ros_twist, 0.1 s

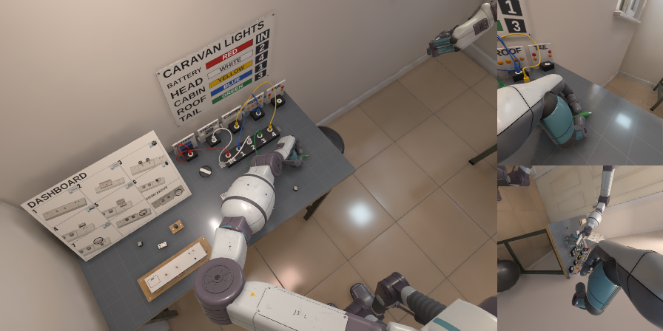R 709 -477 1121, 62 17 -77, -26 97 1, 8, tips 24 38 133, 26 79 135, 9 55 93. L 702 4 799, -31 -50 -81, -85 53 0, 0, tips 26 -41 132, 27 -68 135, 9 -55 88. Base. Camera 366 461 1911, 34 -22 -92, -53 -85 0

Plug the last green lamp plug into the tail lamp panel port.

right_twist: {linear: {x: 0.000, y: 0.000, z: 0.000}, angular: {x: 0.00, y: 0.00, z: 0.00}}
right_gripper: {position: 0.008}
right_thumb: {thumb_x: 0.000, thumb_y: 0.000, thumb_z: 0.000}
right_index: {index_x: 0.000, index_y: 0.000, index_z: 0.000}
right_middle: {middle_x: 0.000, middle_y: 0.000, middle_z: 0.000}
left_twist: {linear: {x: 0.000, y: 0.001, z: 0.007}, angular: {x: 0.00, y: 0.00, z: 0.00}}
left_gripper: {position: 0.000}
left_thumb: {thumb_x: 0.000, thumb_y: -0.012, thumb_z: -0.006}
left_index: {index_x: 0.000, index_y: 0.000, index_z: 0.000}
left_middle: {middle_x: 0.000, middle_y: 0.000, middle_z: -0.013}
cmd_vel: {linear: {x: 0.000, y: 0.000}, angular: {z: 0.00}}
